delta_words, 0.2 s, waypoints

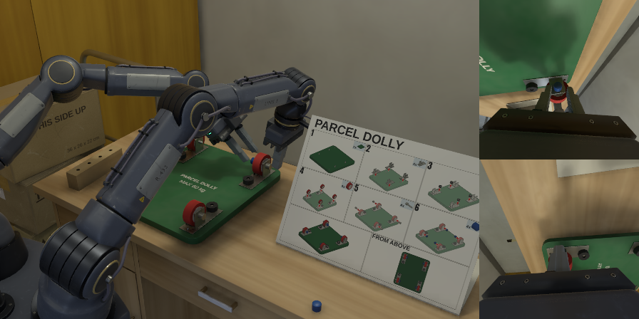R 83 725 1240, -17 98 12, -59 0 -81, 0. L 11 720 1288, 60 78 -18, 56 -25 79, 30. Base. Camera 1550, -1 50 87, 100 2 0

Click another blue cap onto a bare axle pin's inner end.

R right 6 up 10 near 4 tipaway 0 open 1 L left 117 up 43 away 19 tipnear 28 ccw 23 tipleft 12 open 8 B500500500
